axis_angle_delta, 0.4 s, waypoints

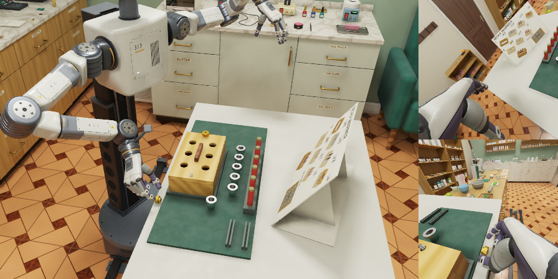R 463 -321 908, 58 27 -77, 43 -91 0, 25, tips 15 19 124, 15 75 125, 6 43 75, -10 40 66, -21 39 59. L 403 425 1193, 0 0 -100, -100 0 0, 96, tips 15 12 123, 21 -106 124, 4 -106 125, -13 -107 122, -28 -104 102. Base. Camera 1189 -981 1810, -50 64 -58, 78 62 2

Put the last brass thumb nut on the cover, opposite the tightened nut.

right position: 0.0 0.0 -0.2; gripper: 2.5; thumb: 0.0 0.0 0.0; index: 0.0 0.0 0.0; middle: 0.0 0.0 0.0; ring: 0.0 0.0 0.0; little: 0.0 0.0 -0.1
left position: 0.0 0.0 -0.1
